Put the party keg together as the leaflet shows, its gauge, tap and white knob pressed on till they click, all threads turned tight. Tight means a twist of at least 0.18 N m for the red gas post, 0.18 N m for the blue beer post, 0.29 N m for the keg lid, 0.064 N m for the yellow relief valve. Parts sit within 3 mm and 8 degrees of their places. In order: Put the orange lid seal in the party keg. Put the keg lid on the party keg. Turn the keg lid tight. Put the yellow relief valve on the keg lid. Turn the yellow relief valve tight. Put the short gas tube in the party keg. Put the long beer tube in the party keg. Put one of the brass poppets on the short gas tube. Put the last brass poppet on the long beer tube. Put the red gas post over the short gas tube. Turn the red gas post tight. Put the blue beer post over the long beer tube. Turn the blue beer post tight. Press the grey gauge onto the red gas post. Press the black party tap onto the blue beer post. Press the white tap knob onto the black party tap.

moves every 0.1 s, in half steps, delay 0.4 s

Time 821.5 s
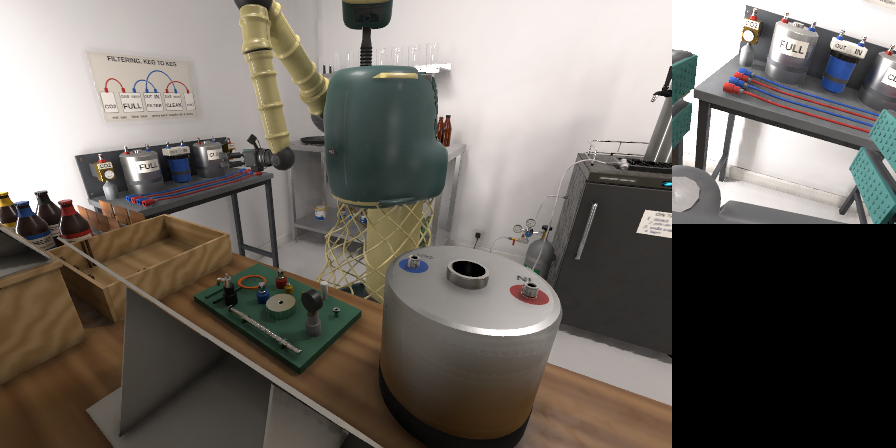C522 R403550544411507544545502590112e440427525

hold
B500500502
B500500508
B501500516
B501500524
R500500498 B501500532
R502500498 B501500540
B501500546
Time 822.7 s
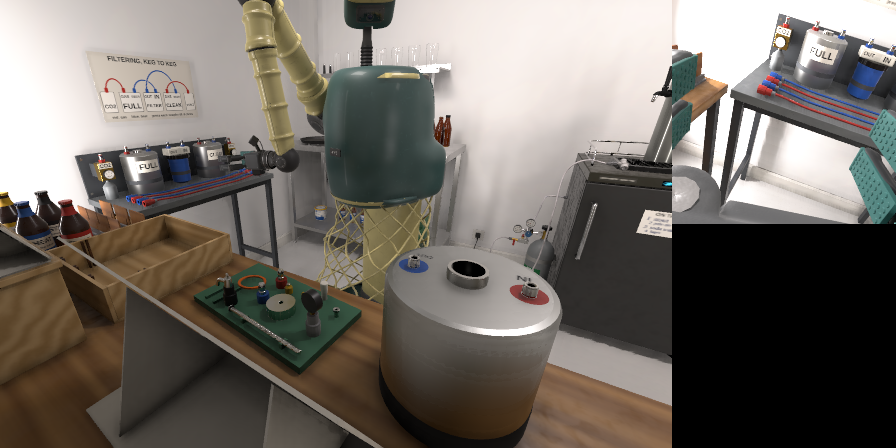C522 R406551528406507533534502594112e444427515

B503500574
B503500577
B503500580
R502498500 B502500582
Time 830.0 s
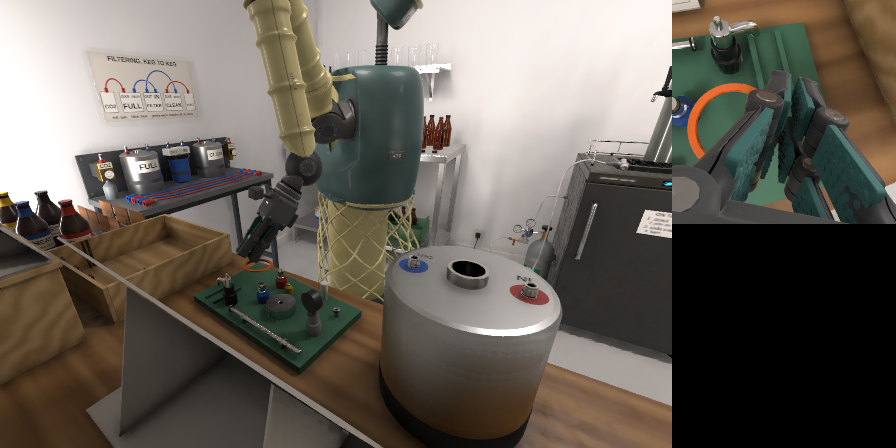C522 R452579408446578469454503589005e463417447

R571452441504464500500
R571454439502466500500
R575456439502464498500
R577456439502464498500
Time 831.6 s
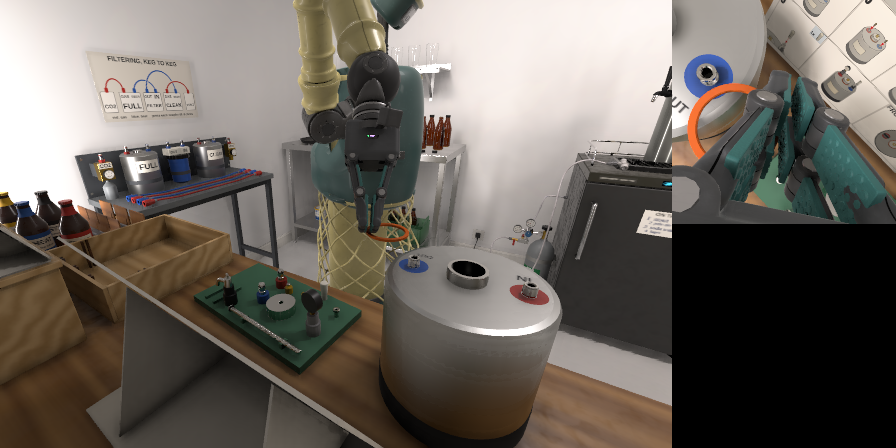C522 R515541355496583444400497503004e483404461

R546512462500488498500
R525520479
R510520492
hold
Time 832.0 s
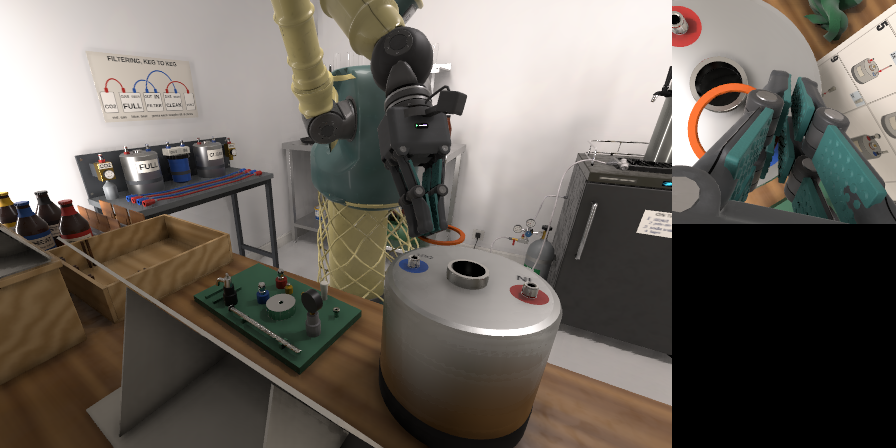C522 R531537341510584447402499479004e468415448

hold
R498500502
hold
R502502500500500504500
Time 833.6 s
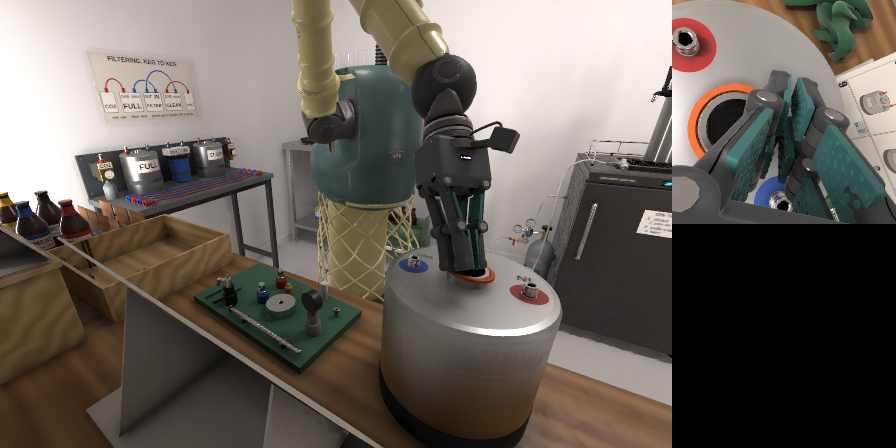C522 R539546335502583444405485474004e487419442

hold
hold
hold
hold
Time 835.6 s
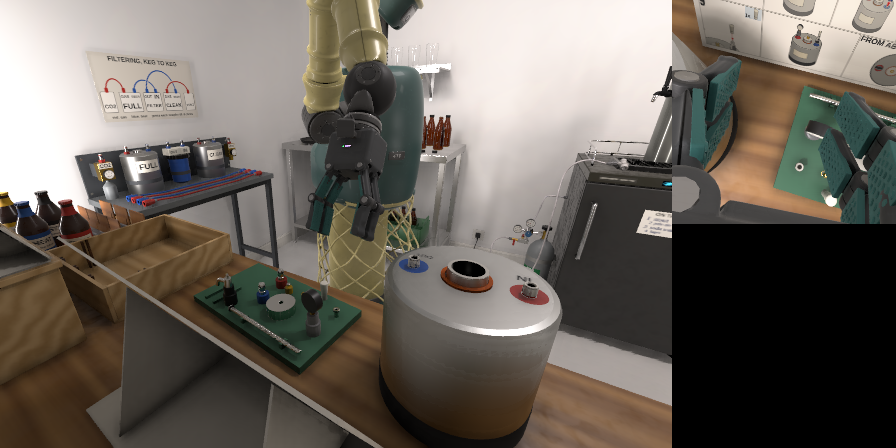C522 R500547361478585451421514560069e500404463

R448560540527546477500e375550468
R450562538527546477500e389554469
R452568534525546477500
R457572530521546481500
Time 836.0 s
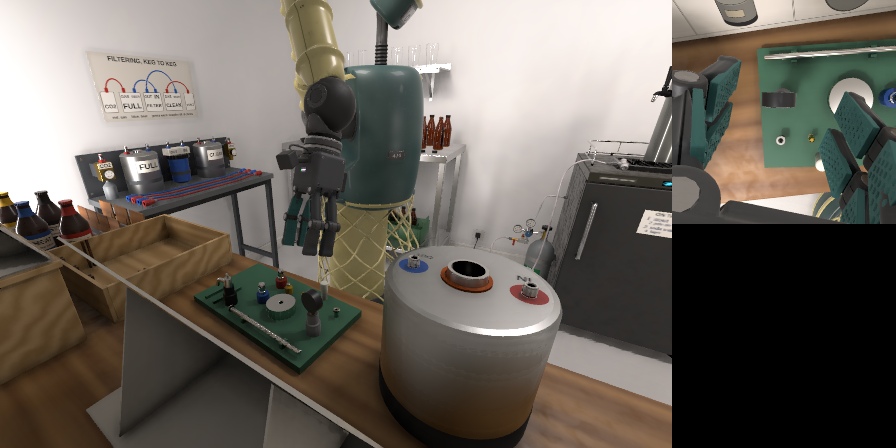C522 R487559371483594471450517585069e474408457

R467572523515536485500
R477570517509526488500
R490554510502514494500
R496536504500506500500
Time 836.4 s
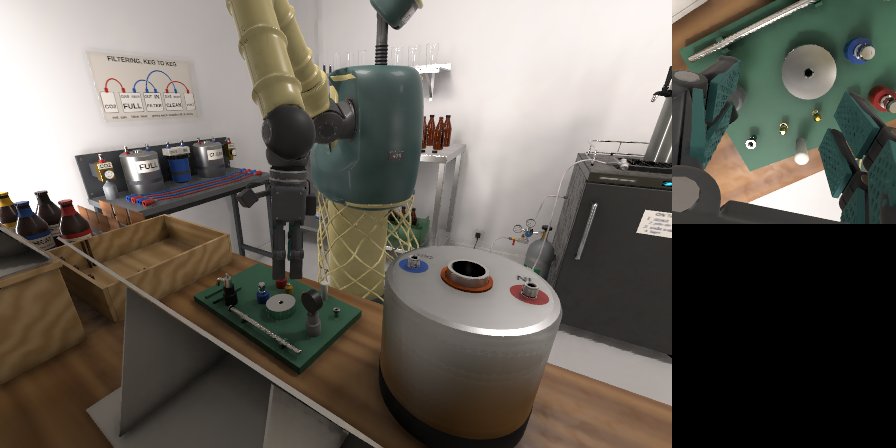C522 R476573378494600494484505599069e450419450

R502516502
R502504502
hold
hold
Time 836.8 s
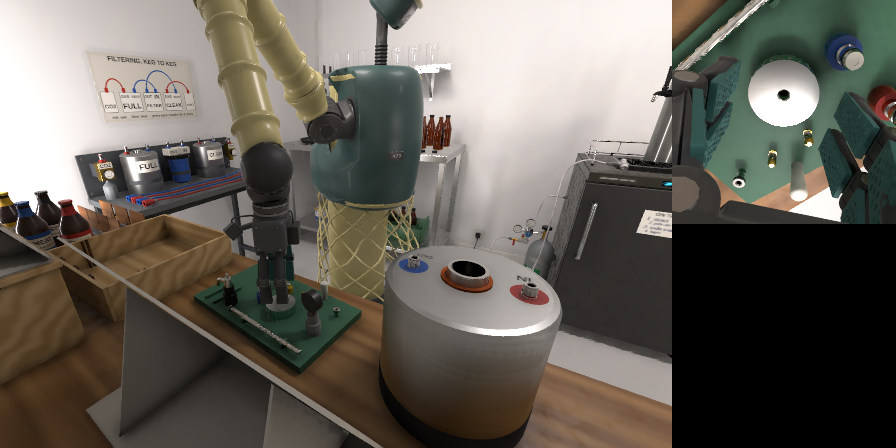C522 R472586381500600500501500600069e442429444

R502518498
R502536498
R502540500
R502530500
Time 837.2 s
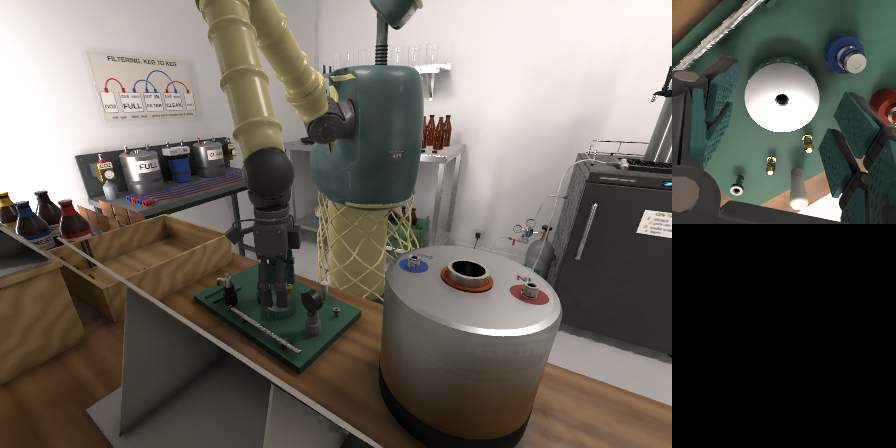C522 R472588382500600500502500600069e444430442

R502514502
hold
hold
R500500500
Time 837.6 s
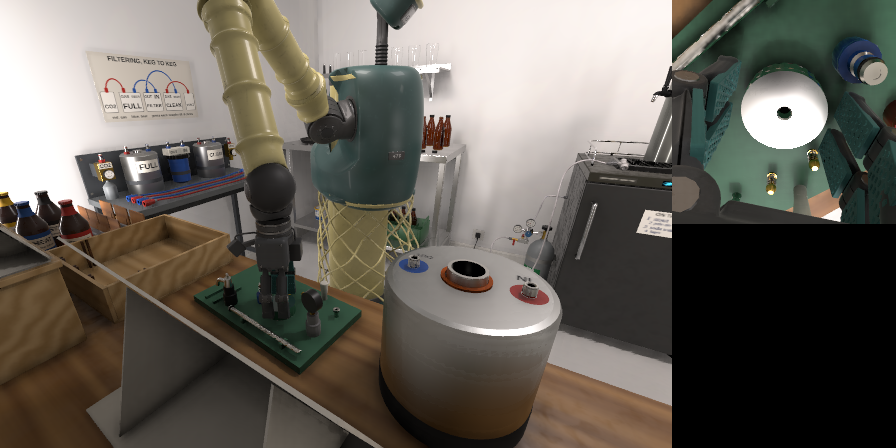C522 R472594381500600500502500600069e445433438

R500500500500500500479
hold
hold
hold
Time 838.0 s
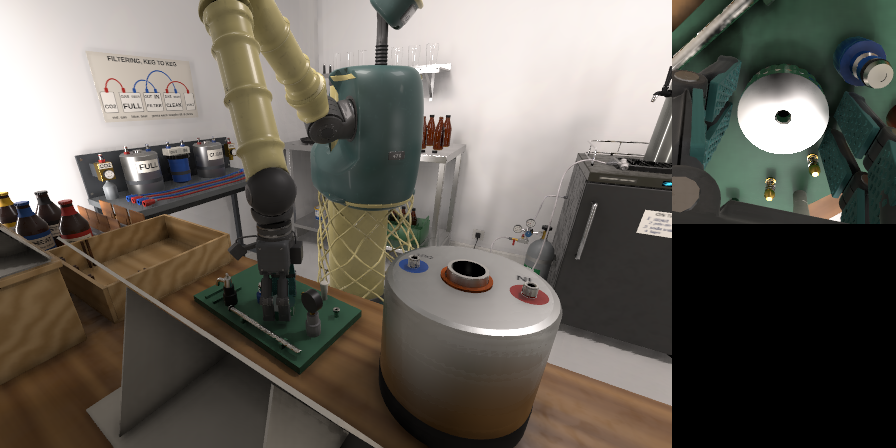C522 R472595381500600500502500600069e446434437

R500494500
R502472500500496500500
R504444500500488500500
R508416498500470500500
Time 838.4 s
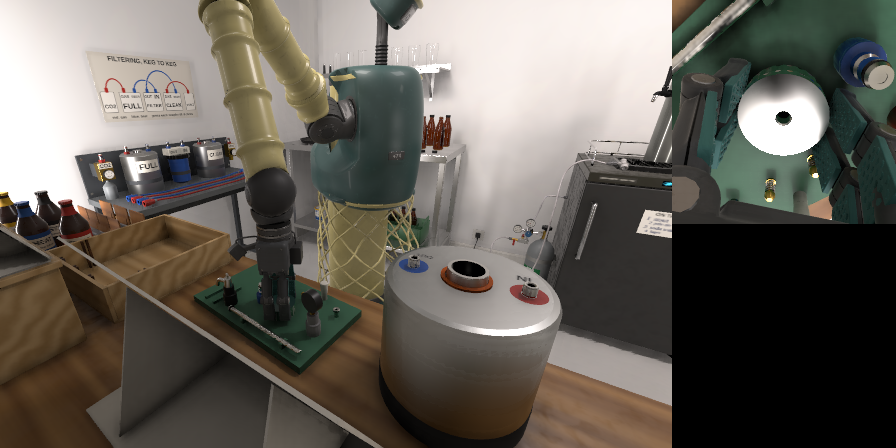C522 R472596381500600500502500600057e446434437

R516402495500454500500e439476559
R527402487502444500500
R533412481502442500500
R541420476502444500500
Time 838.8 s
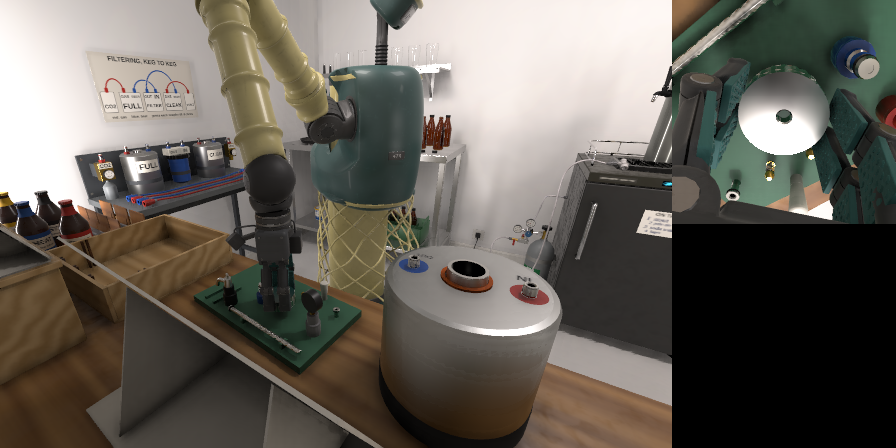C522 R473588381500600500495500600058e444431440

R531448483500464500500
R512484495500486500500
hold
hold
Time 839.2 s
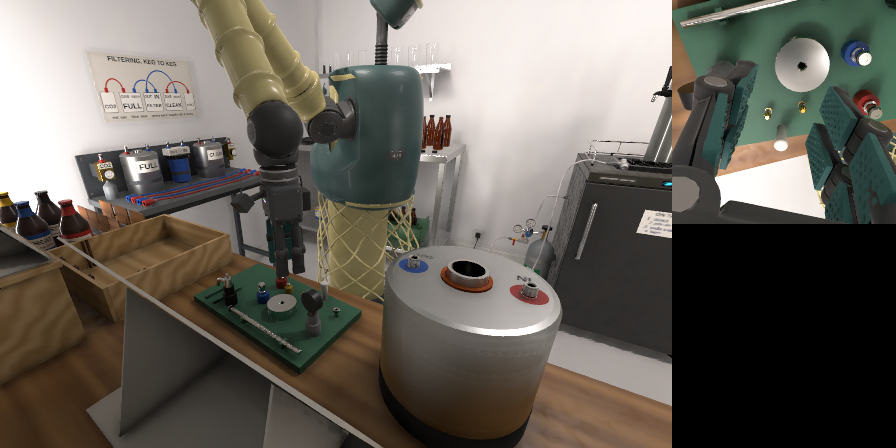C522 R478567378500600500455500589048e432427452

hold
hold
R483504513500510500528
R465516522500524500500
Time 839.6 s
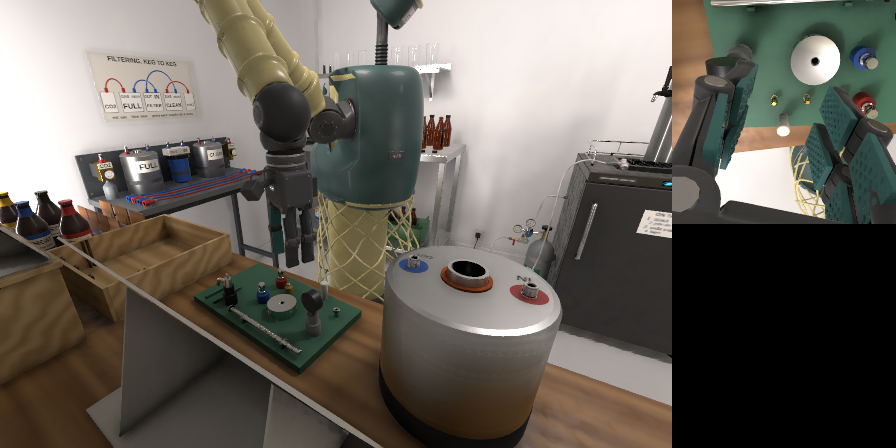C522 R481563376500600500445500584048e430428453

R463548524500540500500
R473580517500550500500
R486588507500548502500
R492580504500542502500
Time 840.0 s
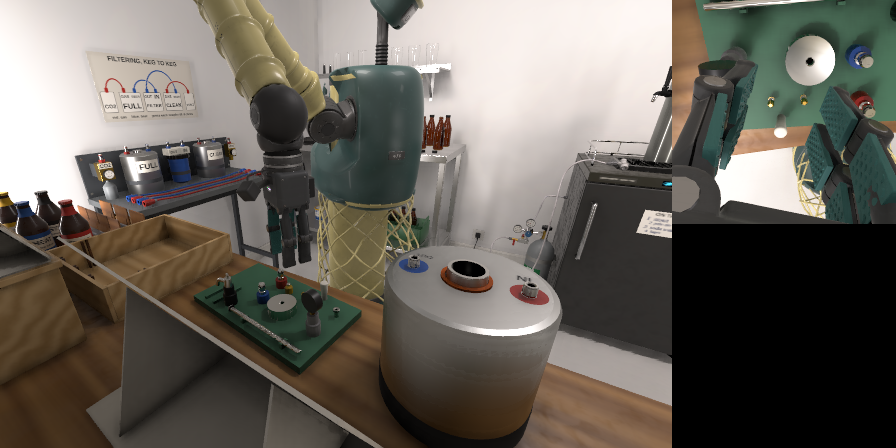C522 R477565379500600500452500588064e429427455

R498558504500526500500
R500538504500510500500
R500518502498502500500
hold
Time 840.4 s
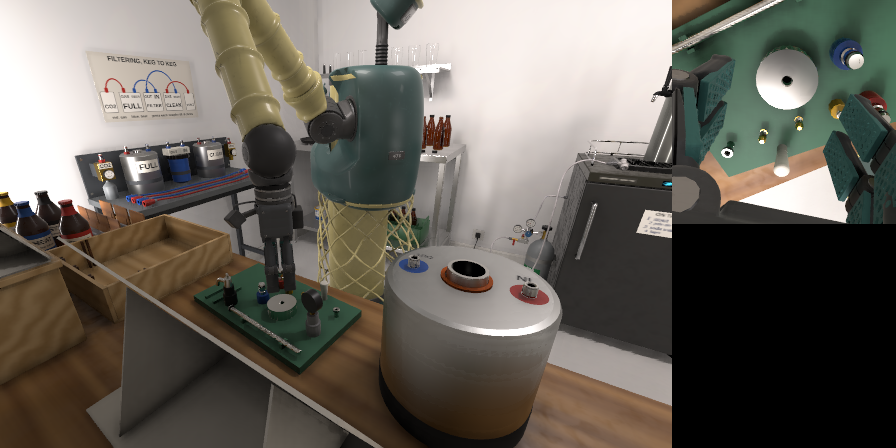C522 R473580381500600500482500598076e436428448

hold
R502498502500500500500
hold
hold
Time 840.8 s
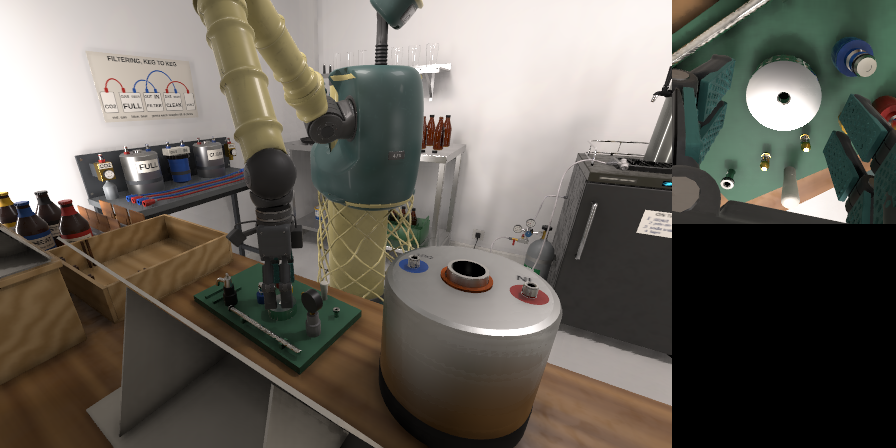C522 R473588381500600500490500600076e442431442

R500518500
R500536500
R500540498
R500530498
R500514502
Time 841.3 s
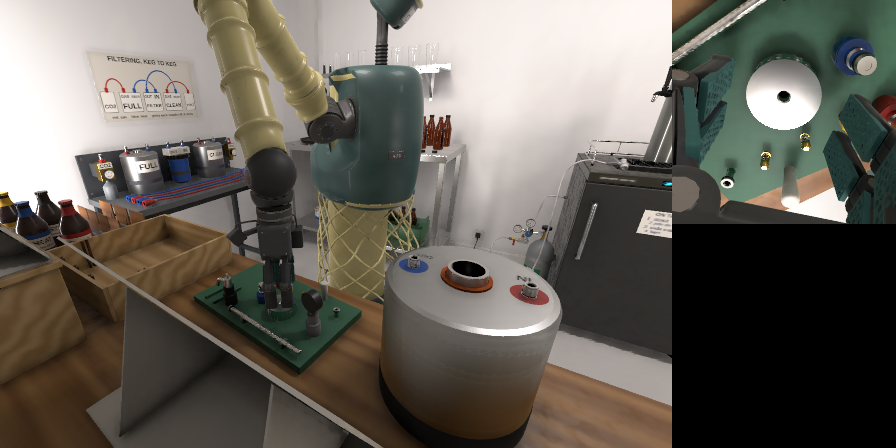C522 R473588381500600500490500600076e442431442

hold
hold
hold
R500500500500500500472
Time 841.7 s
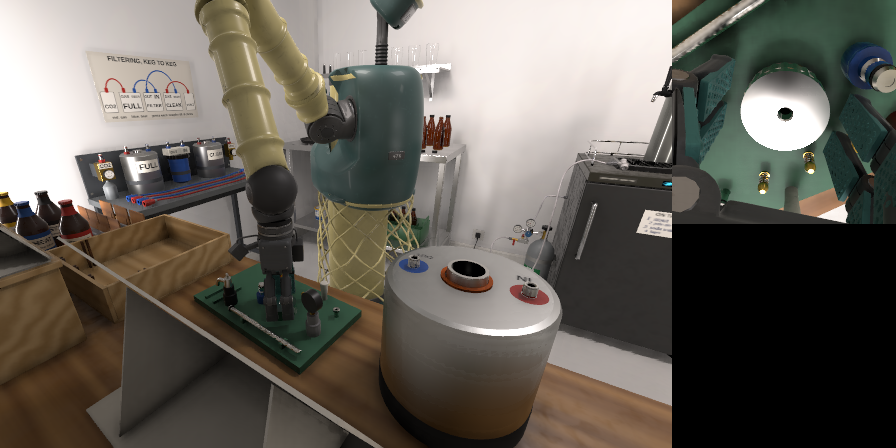C522 R473595381500600500490500600076e444435437

hold
hold
hold
R502496500
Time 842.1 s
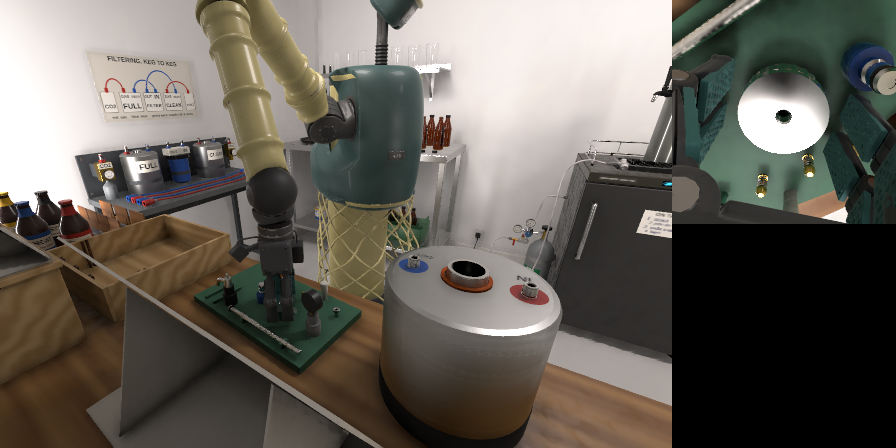C522 R473595381500600500490500600076e444435437

R502474500500496500500e483490517
R502446500500490500500e472480535
R506418498500474500500e458472550
R514402497500458500500e449474558
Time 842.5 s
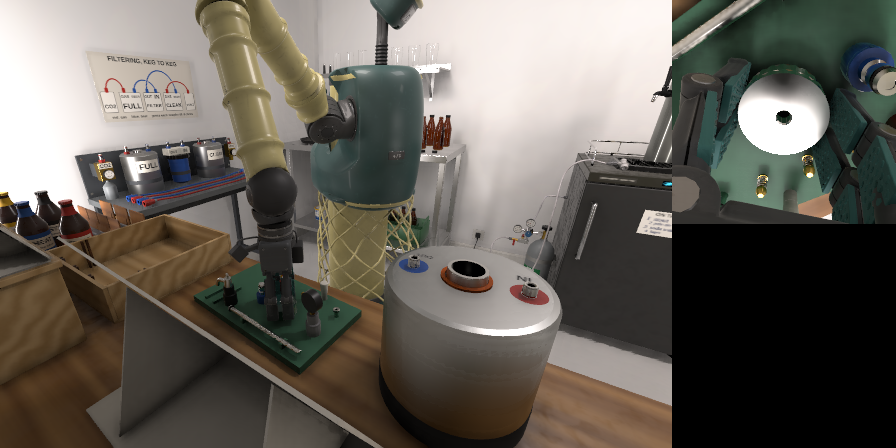C522 R473595381500600500490500600057e444435437

R523398489502448502500e450482554
R529402485502444502500
R539406478502442500500
R547410474500442500500
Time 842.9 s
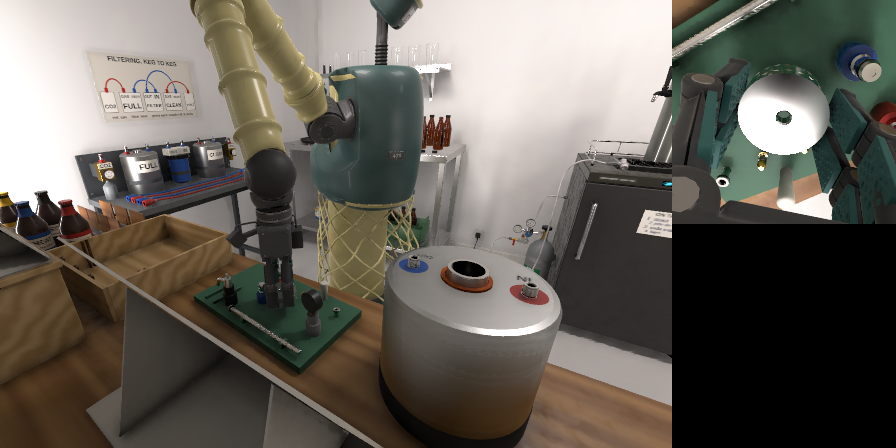C522 R473585381500600499481501598057e438431444

R557418469500442500500
R566426465500442500500
R572438463502444500500
R576444457500444500500
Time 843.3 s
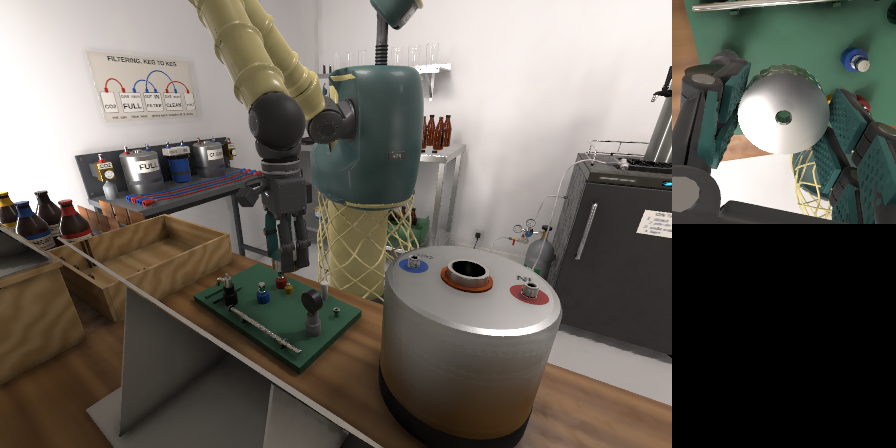C522 R479564377500600500443500582057e429428454

R580452456500442500500
R584460454500444498500
R586470452500444498500
R588476452500442500500
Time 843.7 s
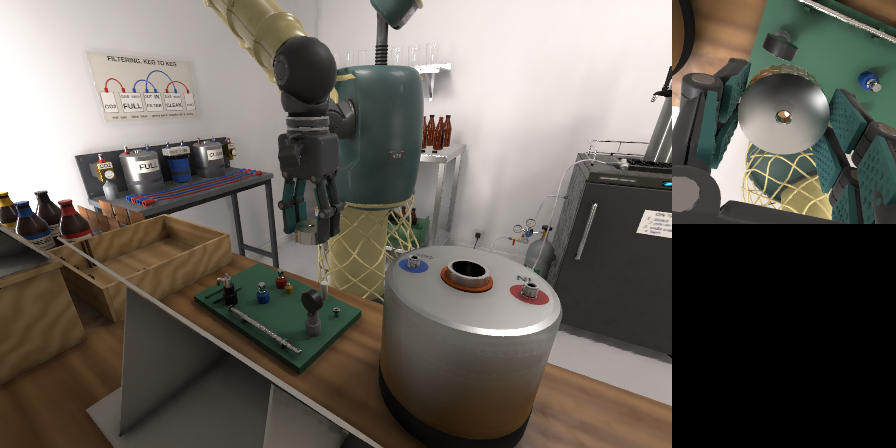C522 R493548370499600500414499550057e429429452

R590484452498442500500
R590490450498442498500
R590498450498442498500
R588508450500446498500e561542443
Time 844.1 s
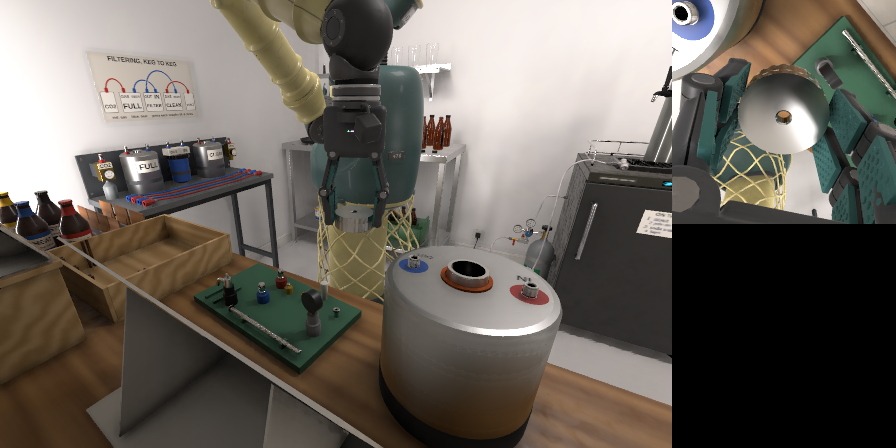C522 R510539360500600501400500510057e438433442

R582518456500456500500e560542449
R568526463498470500500
R543528476498484500500
R521524489498494498500
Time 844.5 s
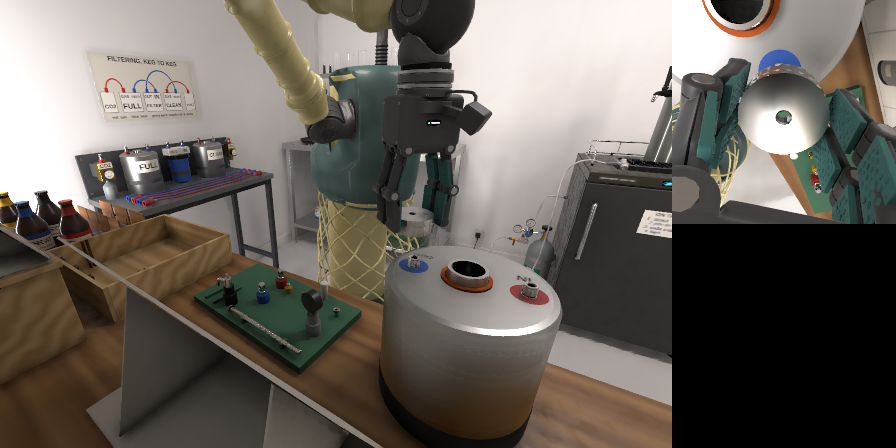C522 R529537349500600500406500466057e451439430

R504514498
hold
hold
hold
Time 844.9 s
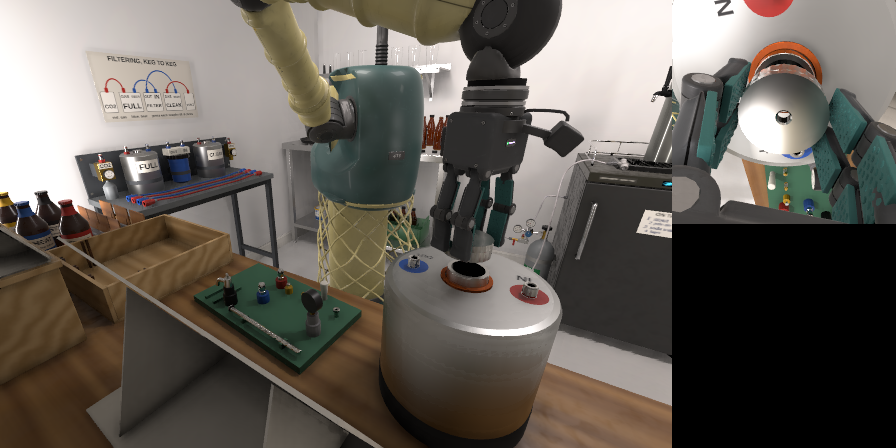C522 R544542340499600501417500444057e464447421

hold
hold
R500502500
R500508500
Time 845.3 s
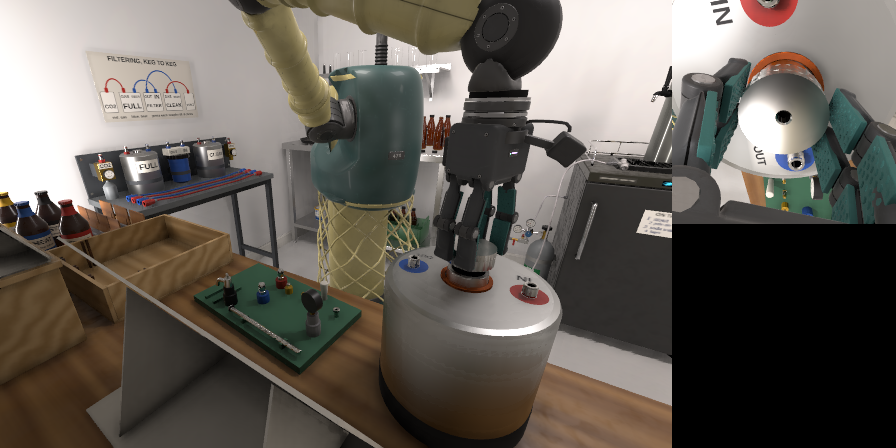C522 R544544340500600500417500444057e464448420

R500512500
R500514500
R502516500
R502514500
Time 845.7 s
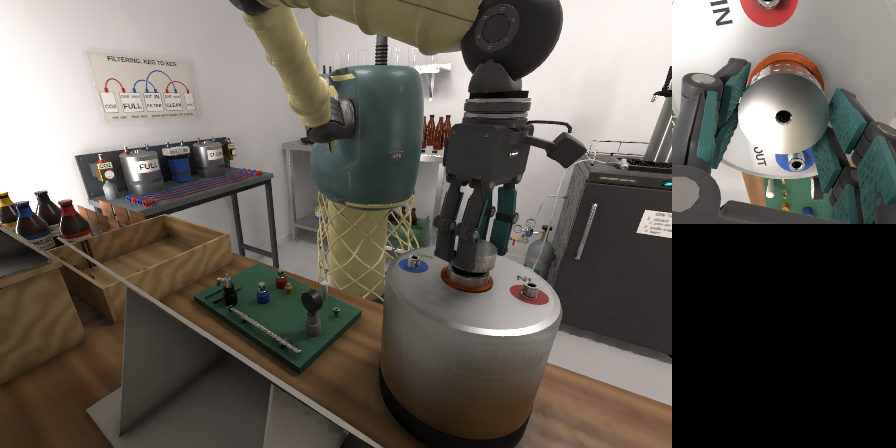C522 R544544340500600500417500444057e464448420

hold
R500504500
hold
hold
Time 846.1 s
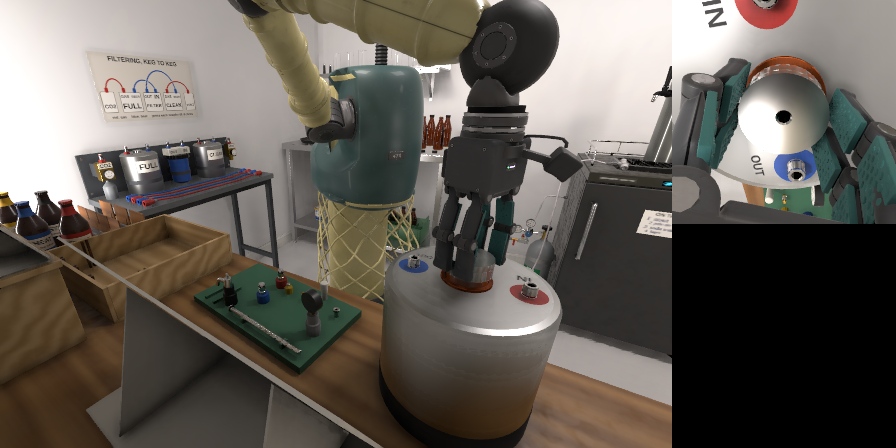C522 R544548340500600500417500444058e464449419

R502502500500546500500
R502502500500592500500
R502502500500610500500
R502502500500612500500
R502500500500610500500e543466516
R502500500500610500500
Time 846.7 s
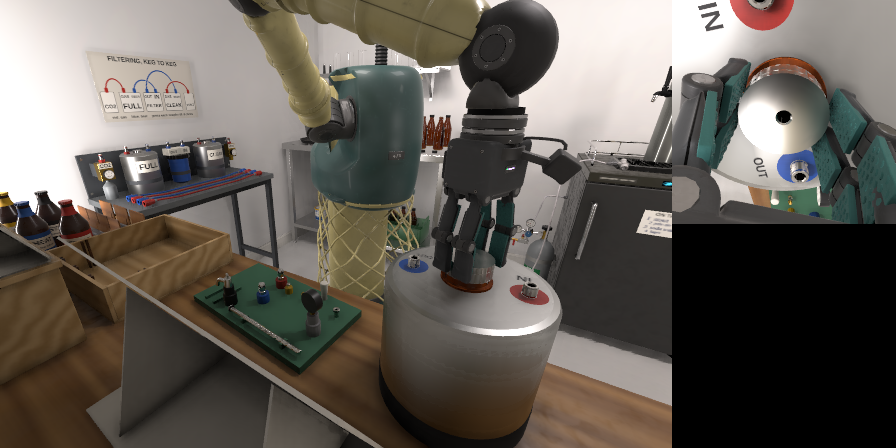C522 R544548340500600500411500455057e465448420

R502500500500610500500
R504500500500610500500
R504500500500610500500
R504500500500610500500
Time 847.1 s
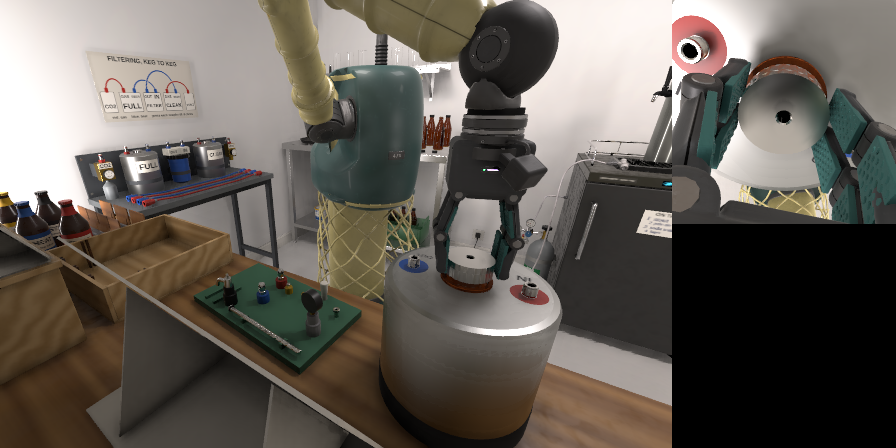C522 R544548340500600500406500535057e474440423

R504500500500610500500
R504500500500610500500
R506500500500610500500
R506500500500610500500
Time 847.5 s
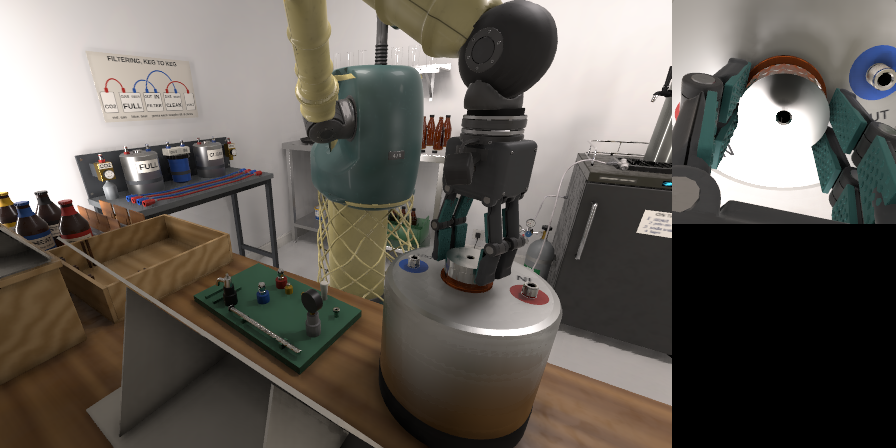C522 R544548340500600500473500596057e489432429

R506500500500610500500
R506500500500610500500
R506500500500610500500
R506500500500610500500
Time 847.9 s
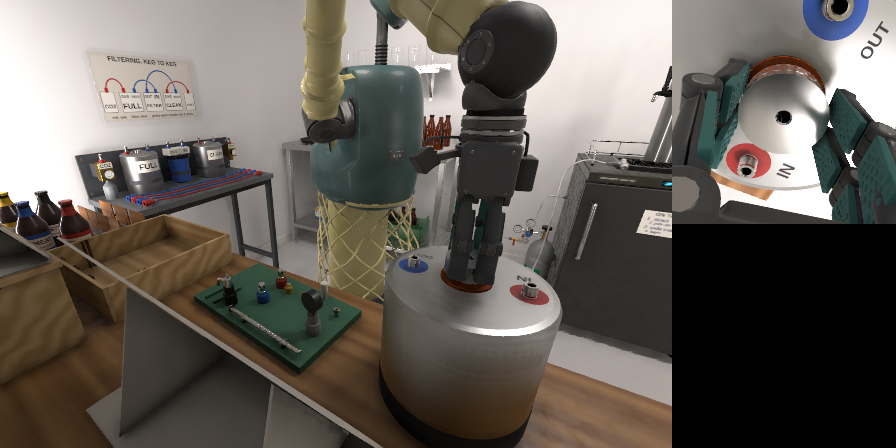C522 R544549340500600500552500585057e504427434

R508500500500610498500
R508500500500610498500
R508500500500610498500
R508500500500608498500
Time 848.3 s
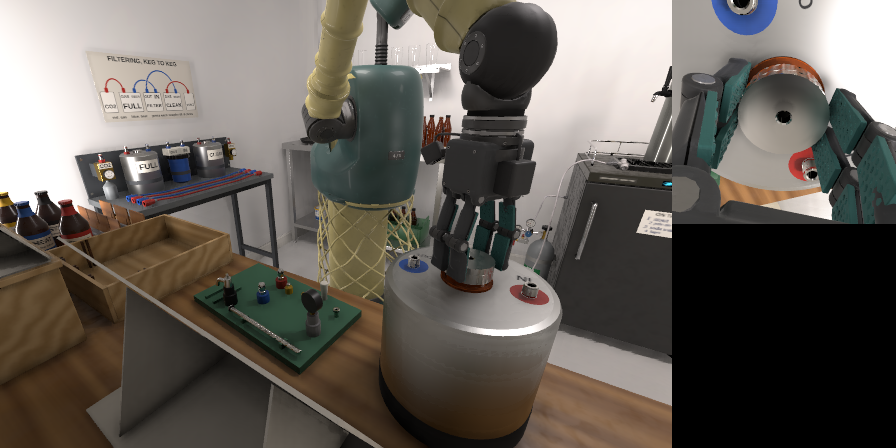C522 R544549340500600500596500529057e517426438

R508502500498610498500
R508502500498610498500
R508502500498610498500
R508502500498608498500
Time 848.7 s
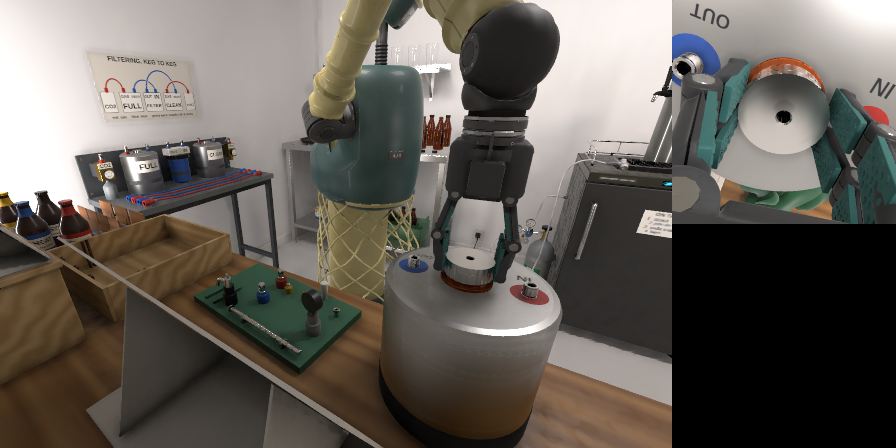C522 R544549340499600500586501448057e533428442

R508502500498602498500e540518512
R510502500498594500500e512504505
R508502500498568500500e494496502
R508502502498530500500e494494502
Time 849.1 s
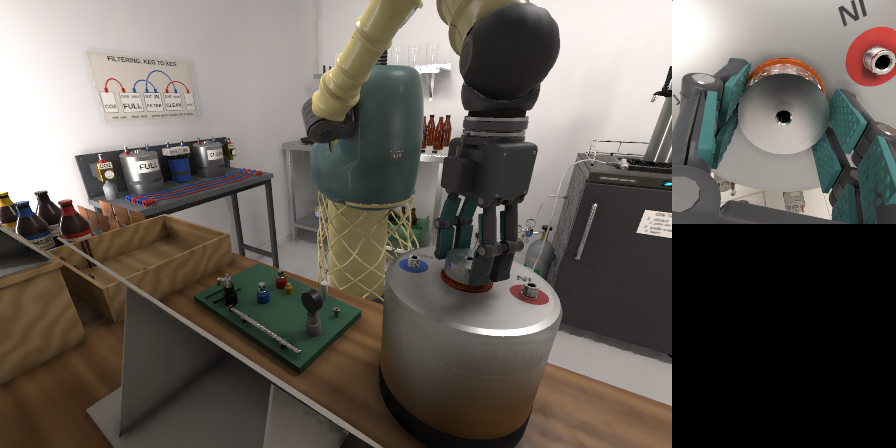C522 R543549340500600501509501400057e550435446

Re500496502
hold
R502498500500500500500
hold
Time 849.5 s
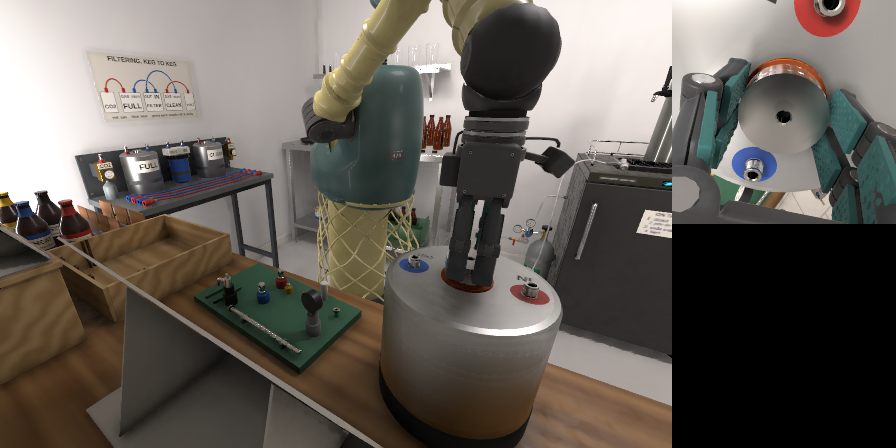C522 R543549340499600501454500411057e551436446

hold
hold
hold
R500498500500500500500
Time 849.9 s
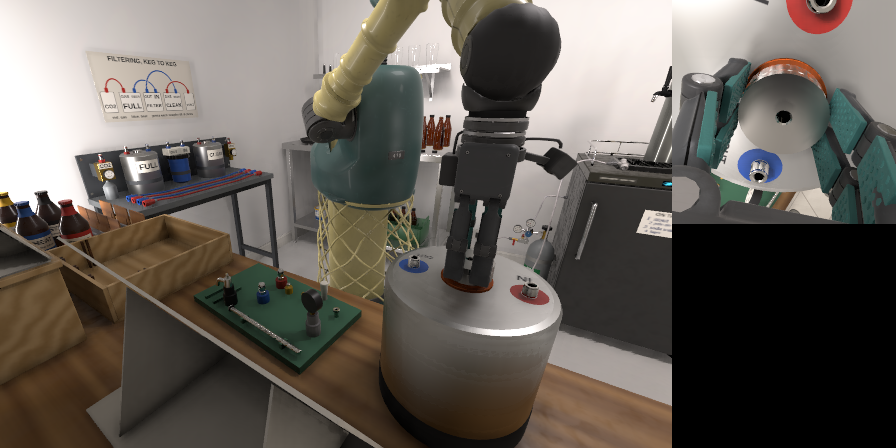C522 R543549340500600501451501413057e550435446

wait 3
R500500500500498500511
hold
hold
R500500502500500500500
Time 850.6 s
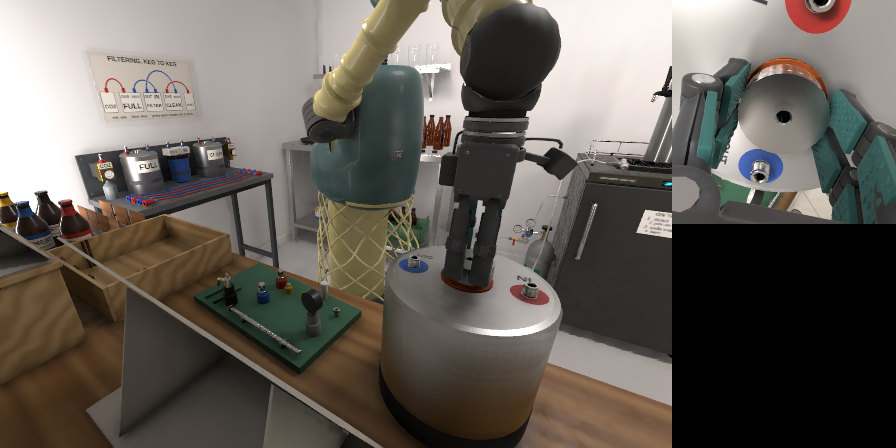C522 R543549340500600501450500413057e550435446

R502500502498486500500
R504500502498450500500
R504500502500416500500
R502498500500398500500
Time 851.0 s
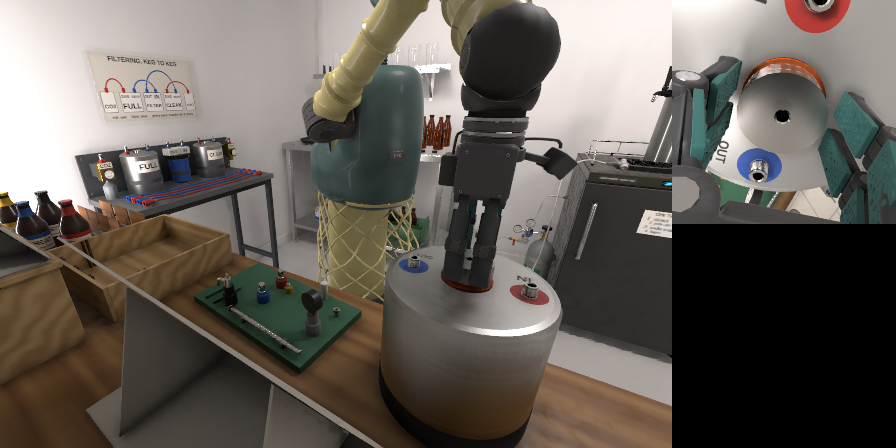C522 R543549339500600501451500413069e550435446

R500498500500390500500
R498498500500386500500
R498498500500384500500
R498498500500384500500
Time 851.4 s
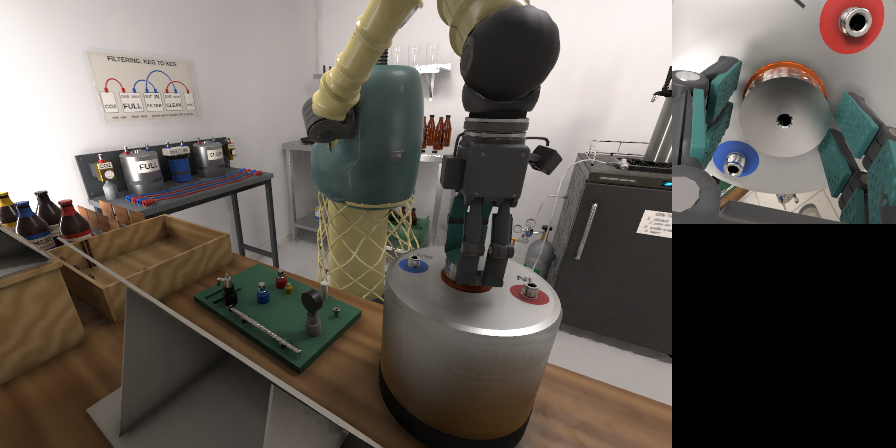C522 R544549340500600500493500400069e545432445

R500498500500384500500
R500498500500384500500
R500500500500386500500
R500500500500384502500
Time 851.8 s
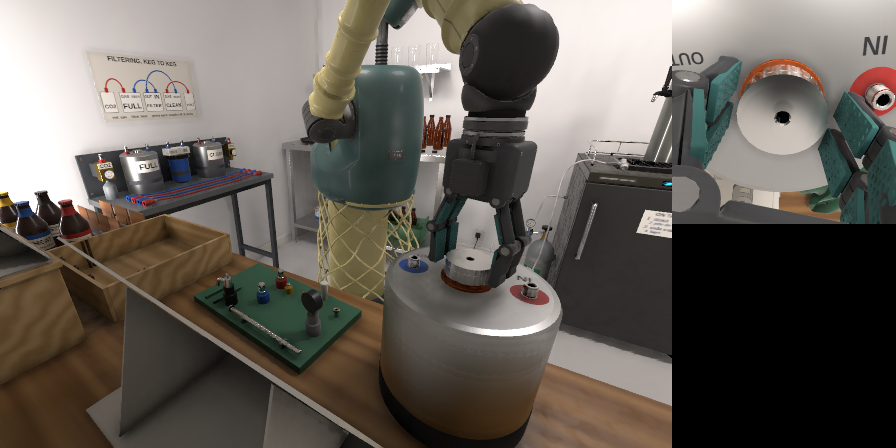C522 R544549340500600500571500430069e529428441

R500500500500384502500
R500498500500384500500
R498500500500384500500
R498500500500384500500e419524474
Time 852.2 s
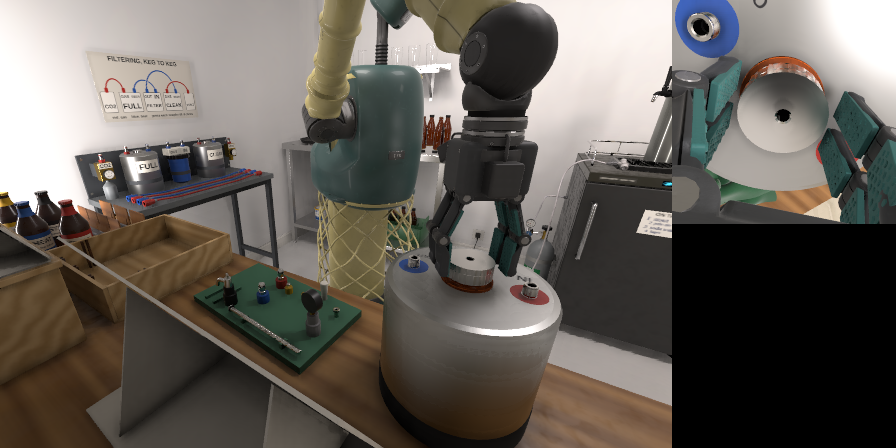C522 R544549340500600500600500509069e513426436

R500500502500386500500
R500500500500386500500
R500500502500386500500
R500500500500384500500
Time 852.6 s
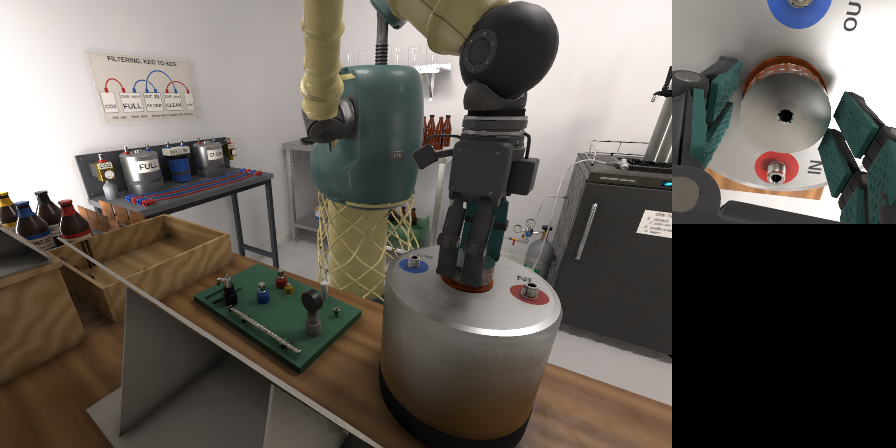C522 R544549340499600500556501583069e497429431

R500500500500384502500
R502500500500384502500
R502502502502384500500e447544478
R500500502502386500500
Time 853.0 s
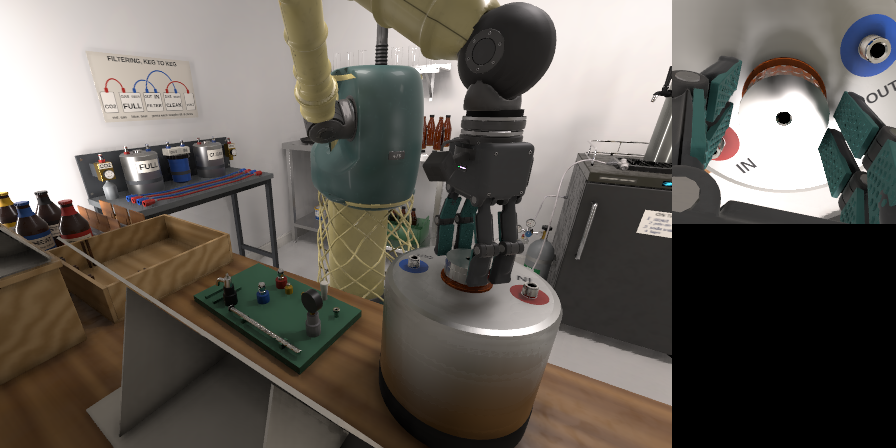C522 R544549340500600500463500593069e478437425

R498502500500390500500
R502500500500422500500
R502500502500468500500
R502498502500494500500
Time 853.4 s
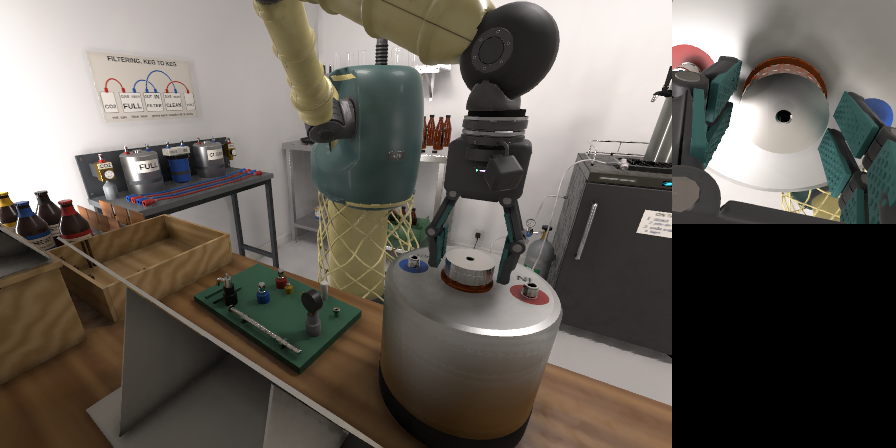C522 R544549340500600500409500541069e470443422

hold
R502498500500500500480
hold
hold
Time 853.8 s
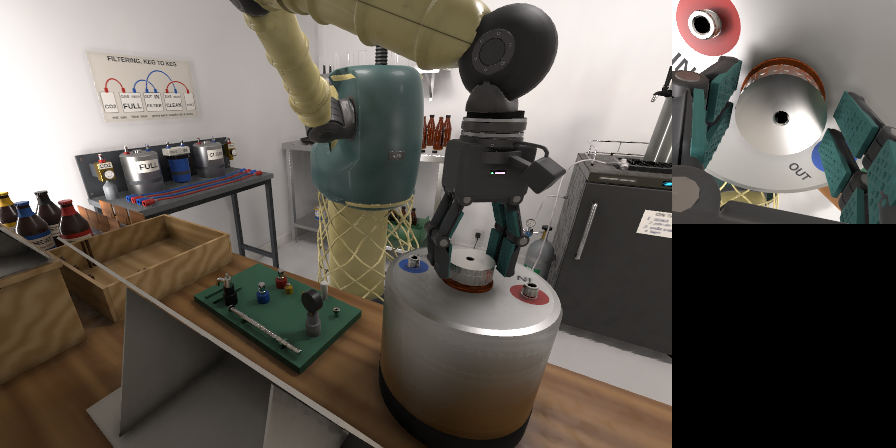C522 R544549340500600500400500496069e465449419

R498500500
R498500500500502500500
R498500500500534500500
R498502500500578500500e520478509
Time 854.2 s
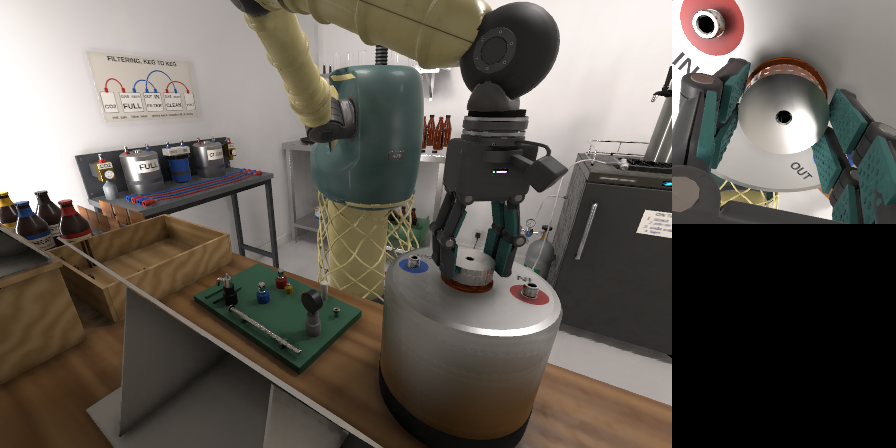C522 R544549340500600500400500496058e465449419

R500502500500606500500
R500502500500616500500
R500502500498618500500
R500502500498616500500
R500502500498616500500e551466522
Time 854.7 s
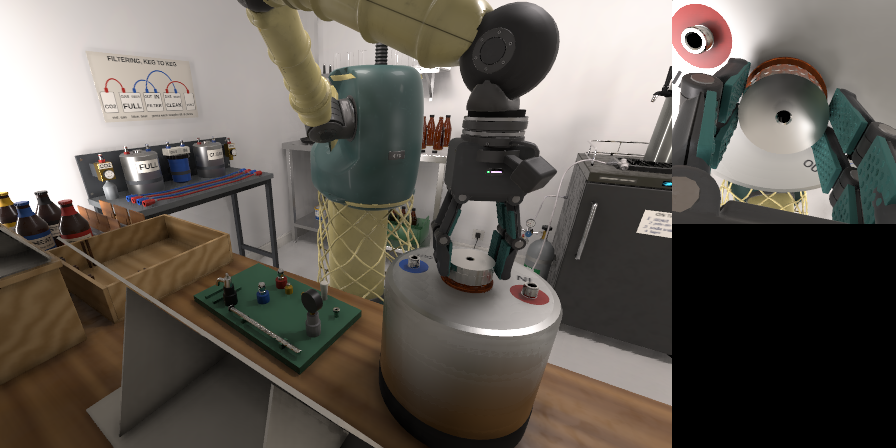C522 R544549340500600500403500523058e467446420

R500502500498616500500
R500502500498618500500
R500502500500618500500
R500502500500616500500
